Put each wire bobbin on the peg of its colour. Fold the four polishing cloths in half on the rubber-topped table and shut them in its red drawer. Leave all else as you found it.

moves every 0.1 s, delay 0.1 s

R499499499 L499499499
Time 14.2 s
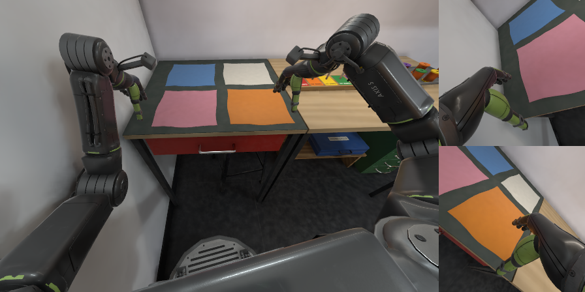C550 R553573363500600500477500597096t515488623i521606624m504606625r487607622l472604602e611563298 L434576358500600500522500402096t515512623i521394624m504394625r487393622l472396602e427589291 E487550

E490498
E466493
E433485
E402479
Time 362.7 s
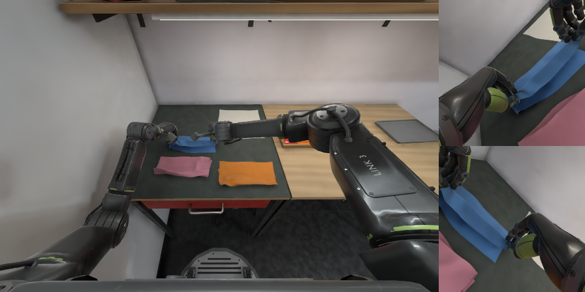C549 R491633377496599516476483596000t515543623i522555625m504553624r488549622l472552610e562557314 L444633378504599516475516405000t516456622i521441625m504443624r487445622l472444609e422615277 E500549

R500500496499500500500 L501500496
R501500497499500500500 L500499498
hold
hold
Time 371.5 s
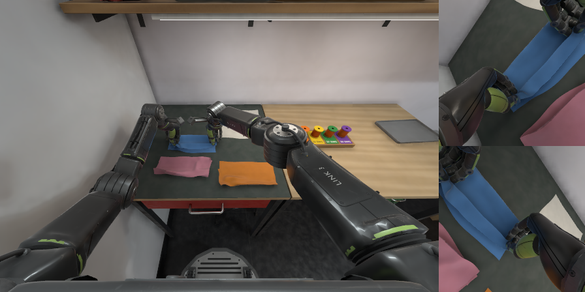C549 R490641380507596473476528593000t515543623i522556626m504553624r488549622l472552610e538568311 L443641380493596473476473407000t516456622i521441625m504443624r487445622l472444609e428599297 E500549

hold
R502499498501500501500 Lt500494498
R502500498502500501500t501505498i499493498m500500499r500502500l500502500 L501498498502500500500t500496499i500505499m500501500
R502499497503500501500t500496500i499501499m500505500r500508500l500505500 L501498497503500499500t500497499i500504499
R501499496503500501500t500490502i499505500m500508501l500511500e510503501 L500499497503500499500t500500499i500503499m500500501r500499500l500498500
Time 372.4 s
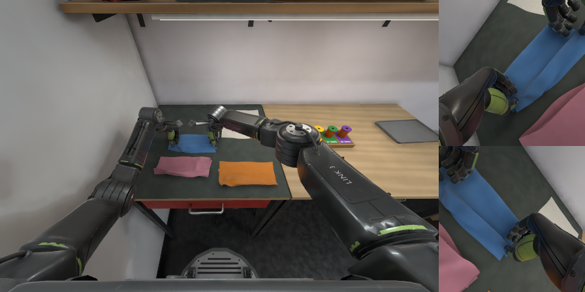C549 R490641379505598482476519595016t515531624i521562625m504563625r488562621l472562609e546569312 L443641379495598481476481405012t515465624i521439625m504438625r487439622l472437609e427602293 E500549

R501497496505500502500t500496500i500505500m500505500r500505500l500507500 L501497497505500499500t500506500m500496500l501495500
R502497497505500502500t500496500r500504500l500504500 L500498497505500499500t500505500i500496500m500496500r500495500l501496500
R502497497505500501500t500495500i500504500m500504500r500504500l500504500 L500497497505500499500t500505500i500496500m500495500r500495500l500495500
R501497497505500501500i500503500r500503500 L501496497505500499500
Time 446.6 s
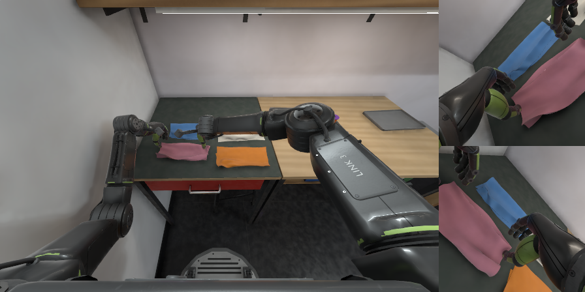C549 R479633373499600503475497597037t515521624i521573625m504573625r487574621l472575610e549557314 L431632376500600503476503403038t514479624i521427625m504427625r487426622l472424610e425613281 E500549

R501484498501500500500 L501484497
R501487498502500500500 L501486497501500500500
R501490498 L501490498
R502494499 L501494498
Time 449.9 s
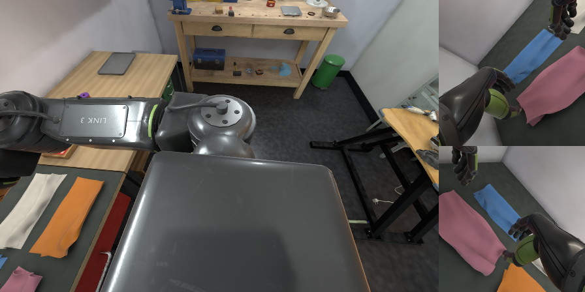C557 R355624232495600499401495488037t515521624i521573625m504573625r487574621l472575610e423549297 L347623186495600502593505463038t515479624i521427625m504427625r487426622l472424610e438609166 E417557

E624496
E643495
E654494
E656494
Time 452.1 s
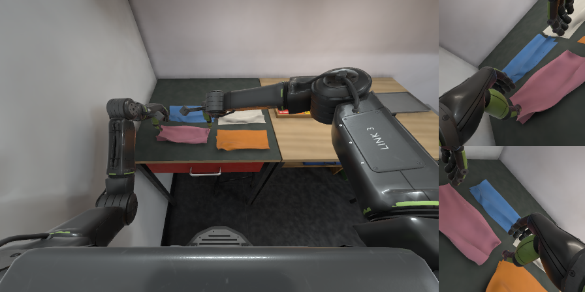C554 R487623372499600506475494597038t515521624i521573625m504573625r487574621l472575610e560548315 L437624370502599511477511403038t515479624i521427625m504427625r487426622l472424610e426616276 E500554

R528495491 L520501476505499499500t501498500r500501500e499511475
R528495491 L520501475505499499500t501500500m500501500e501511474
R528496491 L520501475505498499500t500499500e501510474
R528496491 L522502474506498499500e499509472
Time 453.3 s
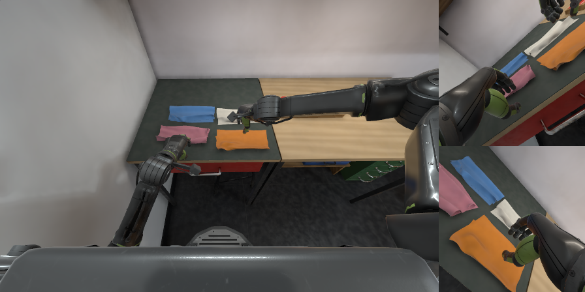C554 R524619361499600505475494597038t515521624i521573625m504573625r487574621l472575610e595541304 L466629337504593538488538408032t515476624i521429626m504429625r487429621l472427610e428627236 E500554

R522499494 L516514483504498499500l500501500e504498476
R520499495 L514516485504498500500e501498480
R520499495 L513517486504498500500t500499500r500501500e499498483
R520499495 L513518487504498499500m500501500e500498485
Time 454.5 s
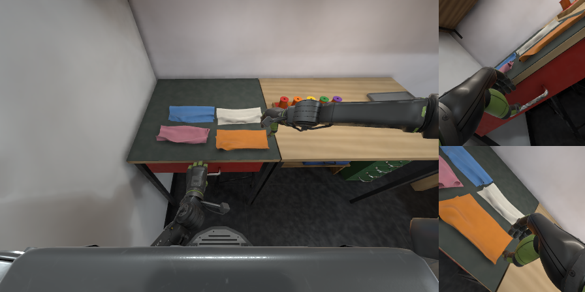C554 R548619356498600505475494597038t515521624i521573625m504573625r487574621l472575610e612540290 L483650323501584554497554416030t515476624i521431625m504431625r487430621l472428610e429625219 E500554

R502498498 L501511499501498500500e500501503
L501507499e498500505
R500499499 L500504499e496500505
Le497500504
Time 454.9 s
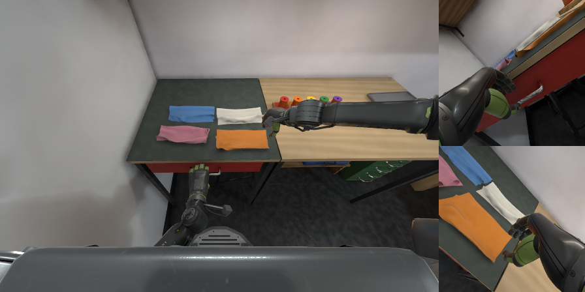C554 R549619356498600505475495597038t515521624i521573625m504573625r487574621l472575610e613540289 L483655323500584555500555416030t515476624i521431625m504431625r487430621l472428610e429625220 E500554

hold
hold
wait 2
R497499499 L497499500
hold
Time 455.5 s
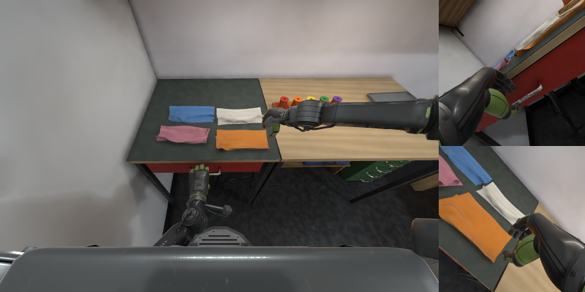C554 R549619356498600505475495597038t515521624i521573625m504573625r487574621l472575610e613540288 L484655323500584555500555416030t515476624i521431625m504431625r487430621l472428610e428625221 E500554

hold
L499500499
hold
hold
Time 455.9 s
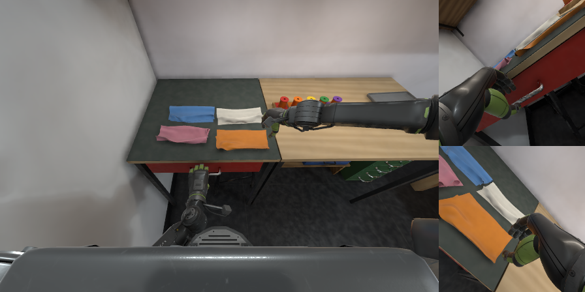C554 R548619356499600505475495597038t515521624i521573625m504573625r487574621l472575610e612540289 L483655323500584555500555416030t515476624i521431625m504431625r487430621l472428610e428625221 E500554

hold
L499501500
L499504502
L499507504
L499508505
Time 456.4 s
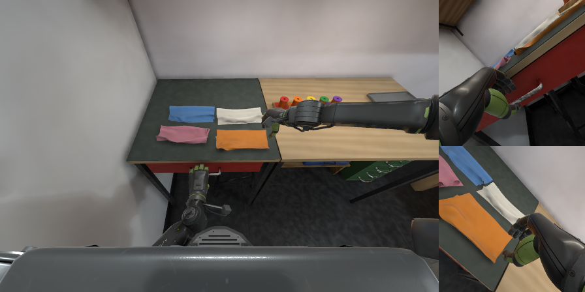C554 R548619356499600505475495597038t515521624i521573625m504573625r487574621l472575610e612540289 L483657324500584555500555416030t515476624i521431625m504431625r487430621l472428610e428625221 E500554

L500510506
L500510506
L499509505
L499507504
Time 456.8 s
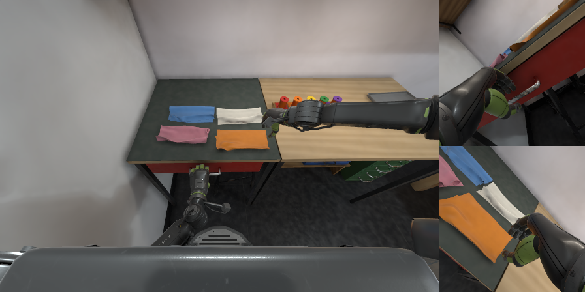C554 R548619356499600505475495597038t515521624i521573625m504573625r487574621l472575610e612540289 L483661326500584555500555416030t515476624i521431625m504431625r487430621l472428610e429626223 E500554

L499506504
L499505503
L499505502
L499504502e498501506
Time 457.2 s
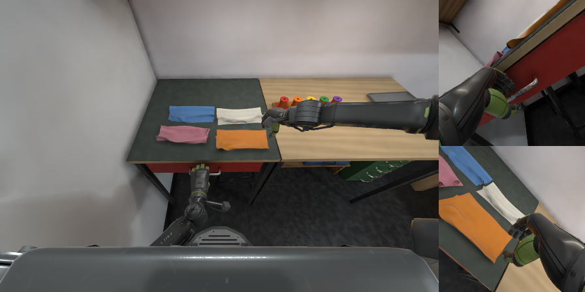C554 R548619356499600505475495597038t515521624i521573625m504573625r487574621l472575610e612540289 L483665328500584555500555416030t515476624i521431625m504431625r487430621l472428610e430627225 E500554

L499503502e495500508
Le496500506
L499501500
hold
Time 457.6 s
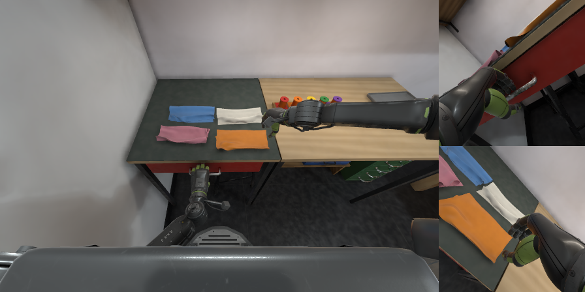C554 R548619356499600505475495597038t515521624i521573625m504573625r487574621l472575610e612540289 L483666329500584555500555416030t515476624i521431625m504431625r487430621l472428610e429627227 E500554

hold
Lt500495500i500504500m500504500r500504500l501505500
Lm500505500r500505500
Lt500497500i500501500m500501500
Lt501488497i500506499m500503499
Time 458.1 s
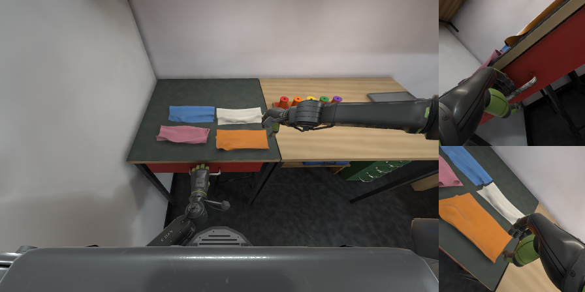C554 R548619356499600505475495597038t515521624i521573625m504573625r487574621l472575610e612540289 L483666329500584555500555416024t515472625i521434625m504434625r487433621l473431610e429627228 E500554

Lt500496499i500502500m500501500r500505500l500505500
Lt501488496i500507498m500504499
Lt500501502i500503501m500504501r500504500l500505500
Lr500502500
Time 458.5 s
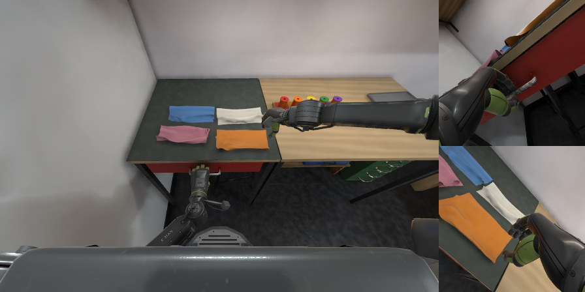C554 R548619356499600505475495597038t515521624i521573625m504573625r487574621l472575610e613540289 L483666329500584555500555416013t515465623i521438625m504436625r487438622l473436610e429627228 E500554

Lt499506502i500498501m500499501r500501500l500502500
Lt501487495i500508497m500505498r500502499l500500499
Lt500495500i500506500m500506500r500501500l500505500
Lt500498501i500502501m500505500l500505500
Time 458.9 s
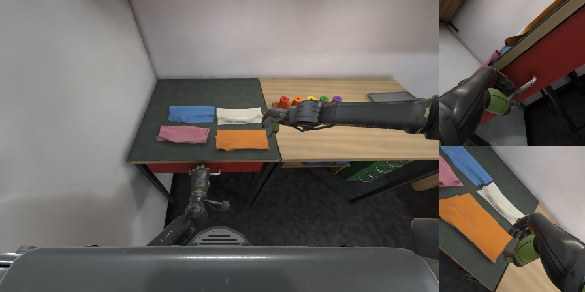C554 R548619356499600505475495597038t515521624i521573625m504573625r487574621l472575610e612540289 L483666329500584555500555416010t515465624i521440625m504439625r487439622l473439609e429627228 E500554

Lt500501501i500500499m500499500l500503500
Lt501488494i499506496m500502497r501503499l500502499
Lt503476488i499513494m500505496r501504498
Lt503473486i499515494m501508496r501505498
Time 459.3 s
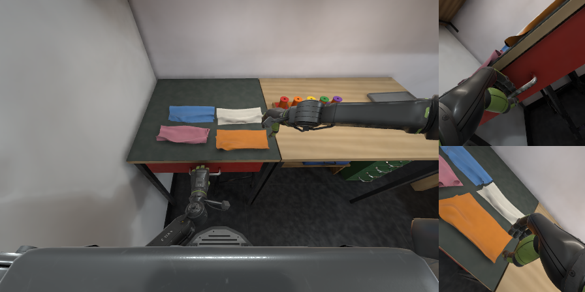C554 R548619356499600505475495597038t515521624i521573625m504573625r487574621l472575610e612540289 L483666329500584555500555416004t515461624i521442625m504441625r487439622l472442609e429627228 E500554

Li499515494
hold
hold
Lm500507498l501502500
Lt503476488i500515494
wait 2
L500497498
hold
L500497496
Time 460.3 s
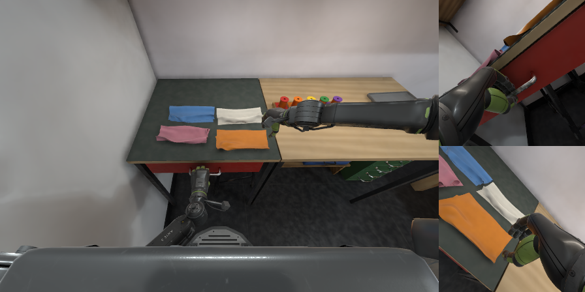C554 R548619355499600505475495597038t515521624i521573625m504573625r487574621l472575610e613540288 L483667329499584555499555416000t516458622i520444624m505444625r488441621l473442609e429627227 E500554

L500497495
L500497494
L500497494
L499497494
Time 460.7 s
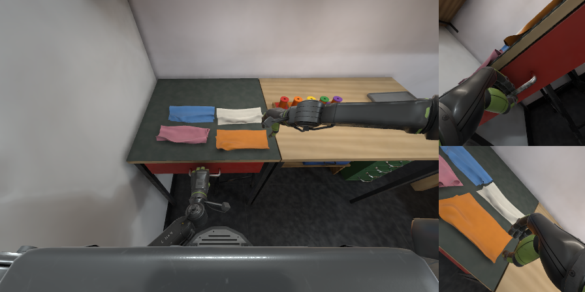C554 R548619355499600505475495597038t515521624i521573625m504573625r487574621l472575610e613540288 L483667328499584555499555416000t516458622i520444624m505444625r488441621l473442609e429627226 E500554

L499497494
L500497494
L500497494
L500498494
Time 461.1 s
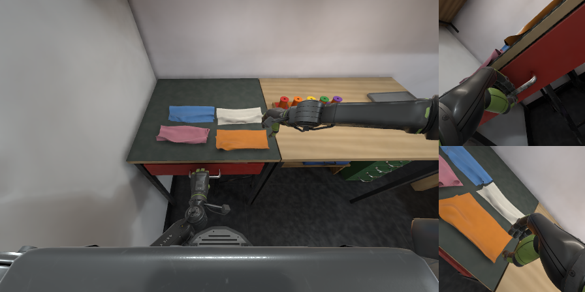C554 R548619355498600505475495597038t515521624i521573625m504573625r487574621l472575610e612540288 L483667326499584555499555416000t516458622i520444624m505444625r488441621l473442609e429626225 E500554

L500498495
hold
L499498497
Lt503477489m500505497r500504499l501503499
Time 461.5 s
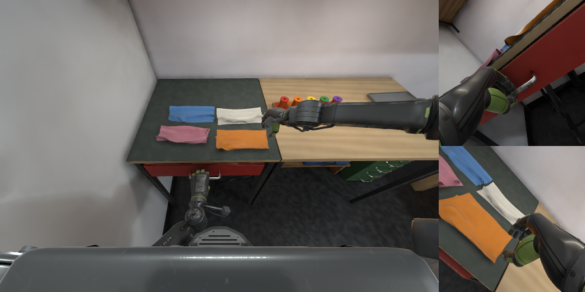C554 R548619355499600505475495597038t515521624i521573625m504573625r487574621l472575610e613540288 L483667325499584555499555416000t516458622i520444624m505444625r488441621l473442609e429626224 E500554

hold
hold
Lt503475489i500515494m500506497 B496500500
B484500500
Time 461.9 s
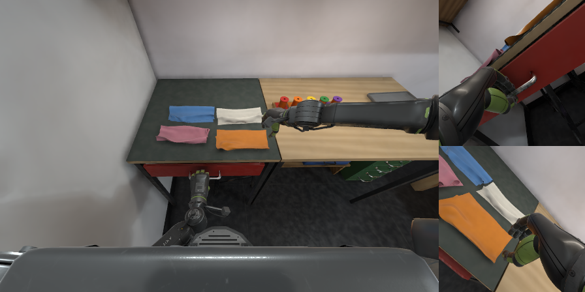C554 R548619355499600505475495597038t515521624i521573625m504573625r487574621l472575610e612540288 L483667324499584555499555416000t516458622i520444624m504444624r488441621l473442609e428626224 E500554

B468500500
L500497493 B457500500
Lt502476488i497516493m500508497r500505498l500503499 B454500500
B459500500
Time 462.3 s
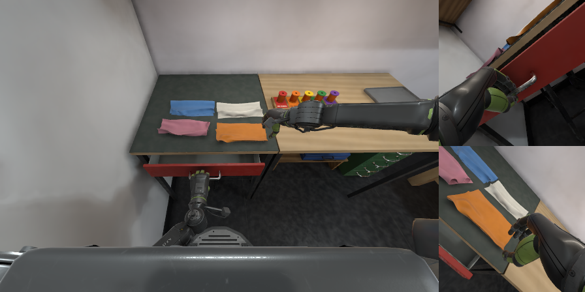C554 R548619354498600505475495597038t515521624i521573625m504573625r487574621l472575610e613540289 L483667323499584555499555416000t516457623i523444625m504444625r488441622l473442609e428626225 E500554

B472500501
L499497506500499499500 B488500501
hold
hold
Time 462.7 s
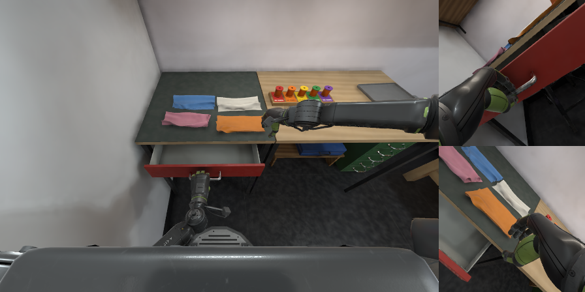C554 R548618357498600506475494597038t515521624i521573625m504573625r487574621l472575610e612541291 L483667325499584555499555416000t516458623i521446624m504447624r487442621l473443608e429626226 E500554

Lt503474487i499513495m500503498
hold
hold
hold
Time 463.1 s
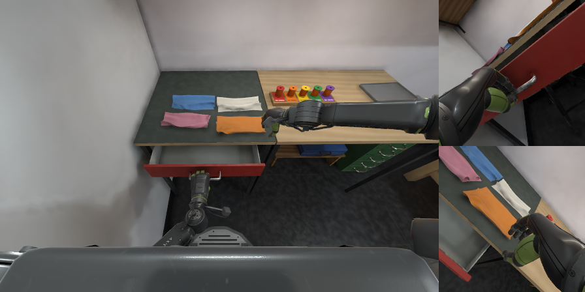C554 R548619355499600505475495597038t515521624i521573625m504573625r487574621l472575610e612540288 L483667324499584554499554416000t516458623i520446624m504447624r487442621l473442608e429626223 E500554

hold
hold
L499499499500500500500
B499500500
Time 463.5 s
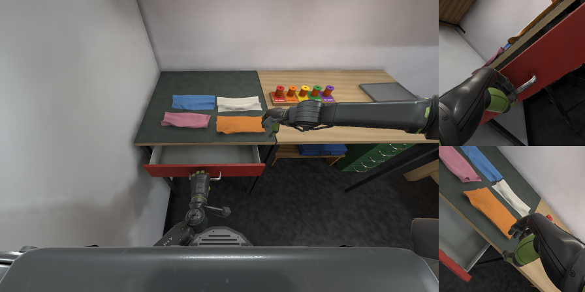C554 R548619356498600505475495597038t515521624i521573625m504573625r487574621l472575610e612540288 L483667324499584554499554416000t516458623i520446624m504447624r487442621l473442608e429626224 E500554

Lt502474487i500515493m501504498l499502500 B497500500
B495500500
B494500500
B492500500
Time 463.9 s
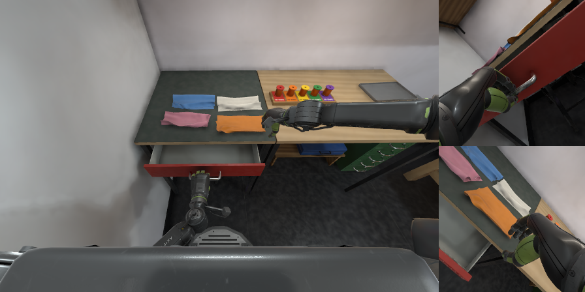C554 R548619355499600505475495597038t515521624i521573625m504573625r487574621l472575610e612540288 L483667324498584554498554416000t516457623i523446624m504447624r487442621l473442609e429626224 E500554

Lt501475488i497514494l499504499 B491500500
B491500500
B491500500
B490500500
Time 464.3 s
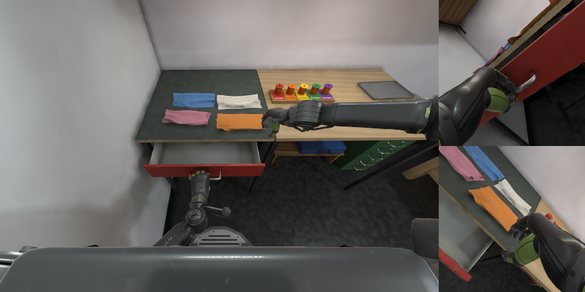C554 R548619355498600505475495597038t515521624i521573625m504573625r487574621l472575610e612540288 L483667324498584554498554416000t516457623i522446625m504447624r487443621l472442609e429626224 E500554

B490500500
Li498515493l501504499 B490500500
B491500500
B492500500
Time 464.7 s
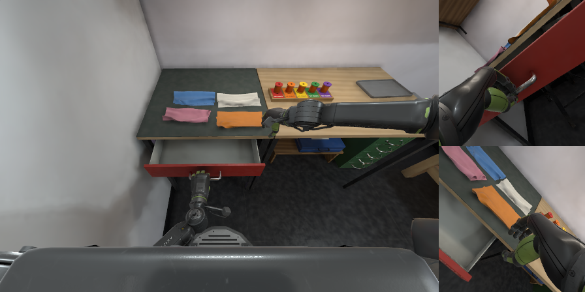C554 R548619355499600505475495597038t515521624i521573625m504573625r487574621l472575610e612540289 L483667324498584554498554416000t516457623i522446625m504447624r487443621l473442609e429626224 E500554

B493500500
B494500500
B495500500
hold
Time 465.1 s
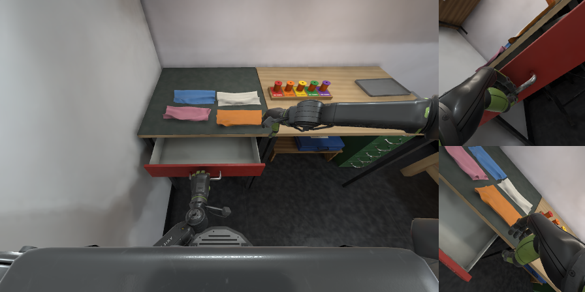C554 R548619356498600505475495597038t515521624i521573625m504573625r487574621l472575610e612540289 L483667324498584554498554416000t516457623i523446624m504447624r487443621l473442609e429626224 E500554

B499500500
B493500500
B480500500
B470500500
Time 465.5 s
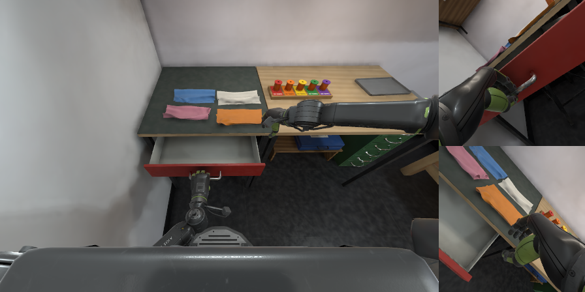C555 R548620355499600505475495597038t515521624i521573625m504573625r487574621l472575610e612540288 L483667323498584554498554416000t516457623i523446624m504447624r487443621l473442609e429626223 E500554

B470500499
B481500499
hold
hold
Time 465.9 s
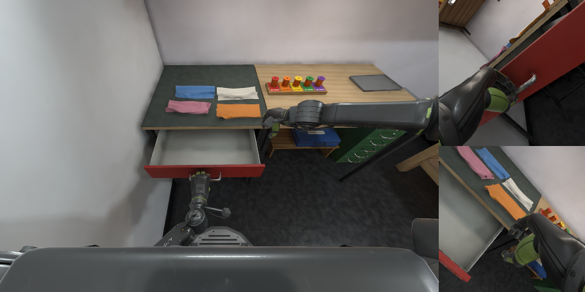C554 R548618357498600506475493597038t515521624i521573625m504573625r487574621l472575610e613541292 L483668325498584555498555416000t516457623i523447624m504448624r487443621l473442609e429626227 E500554

hold
Lm500502500
hold
hold
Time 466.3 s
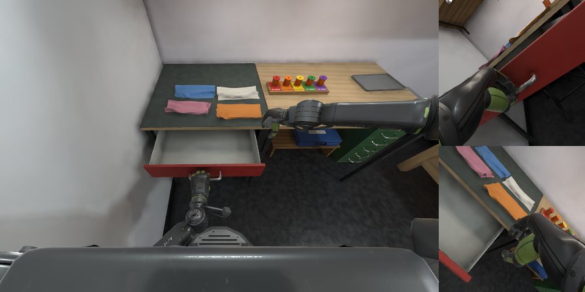C554 R548619355499600505475495597038t515521624i521573625m504573625r487574621l472575610e612540288 L483667324498584554498554416000t516457623i523447624m504448624r487444620l473442609e429626223 E500554

hold
hold
L499499500500500500500
Lt501479490i497512495m500500499
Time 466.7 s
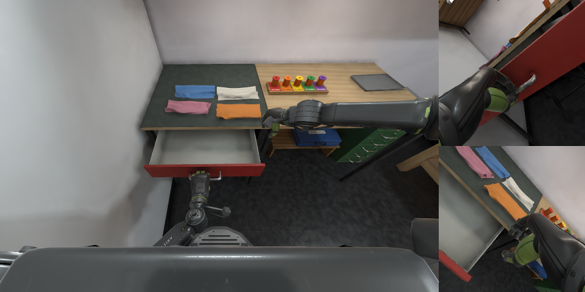C554 R548619356499600505475495597038t515521624i521573625m504573625r487574621l472575610e612540289 L483668324498584554498554416000t516457623i523447624m504449624r487444620l473442609e429626224 E500554

Lt500486494i498508497m500499500r500501500l500502500
L499498499500500498500t500495498i500503499m500499500r500501500l500501500
Lt500501500i501499500r500499500l500499500
L499497499500499498500t500503500i501497500m500497500r500496500l500498500
L499497498501499498500t500500499i500499500m500499500r500498500l500499500
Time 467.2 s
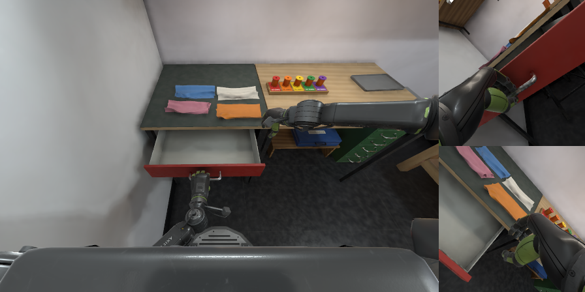C554 R548619356499600505475495597038t515521624i521573625m504573625r487574621l472575610e612540289 L483667324499584554499554416000t516460623i523446625m504448624r487443621l473442609e429626224 E500554

Lt500501500i501498500m500498500r500497500l500497500
L499498498500500499500t500505500i501494500m500493500r500494500l500494500
Lt500511501i500488500m500490500r500493500l500492500
Lt499512500i498490500m500487500r500495501l499493500
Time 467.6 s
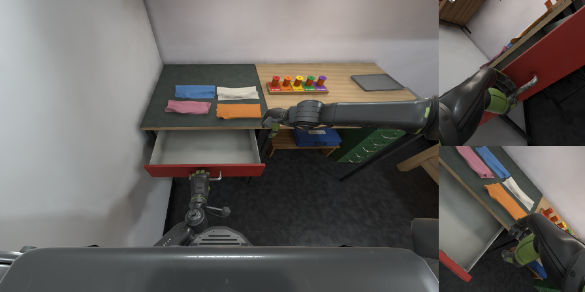C554 R548619356499600505475495597038t515521624i521573625m504573625r487574621l472575610e612540289 L483667324500584555500555416004t516462624i523443625m504444624r487439621l473438609e429626223 E500554

Lt499507501i498495501m500493501r500497501
hold
Lm500501501
Lt500502500i500498500m500499500r500498500l500498500
L499498498
